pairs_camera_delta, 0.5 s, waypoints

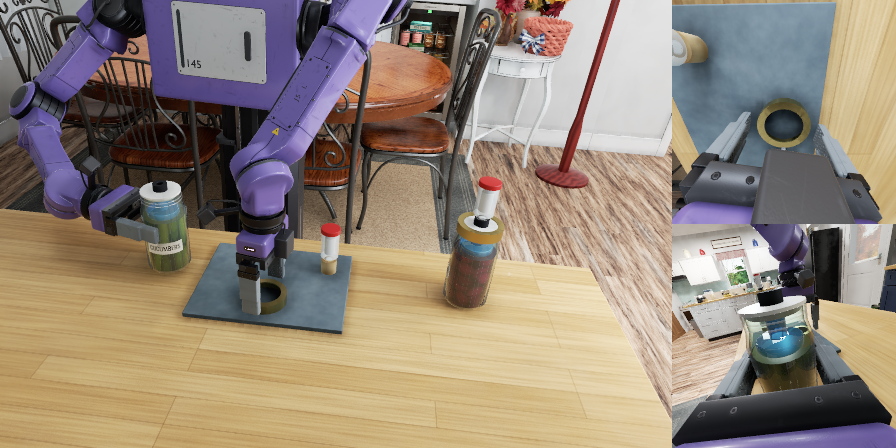R -300 -2 919, 94 25 -22, -32 48 -82, 75. L -119 105 862, -5 85 52, -29 49 -82, 90. Base. Camera 579, 5 -85 -52

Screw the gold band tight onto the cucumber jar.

R: position x=+1 y=+1 z=+1 rotation rx=-0.1 ry=-0.2 rz=+0.2 grip=-19 | L: position x=-1 y=+11 z=+6 rotation rx=-0.4 ry=+0.1 rz=-0.3 grip=-28
